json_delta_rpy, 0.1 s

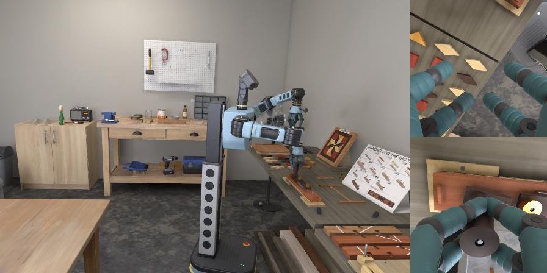R 413 48 114, 3 -3 -100, 40 -91 4, 0, tips 20 2 128, 19 10 133, -19 0 127, -19 -9 132. L 394 251 347, 0 -1 -100, -69 -73 0, 48, tips 19 32 131, 19 -32 131, -19 -13 131, -19 12 131. Base. Camera 236 -1767 660, -22 95 -21, 97 23 4

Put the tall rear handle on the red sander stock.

{"right": {"position": {"x": -0.7, "y": 0.1, "z": -0.3}, "rotation": {"roll": 0.0, "pitch": 0.0, "yaw": -0.7}}}
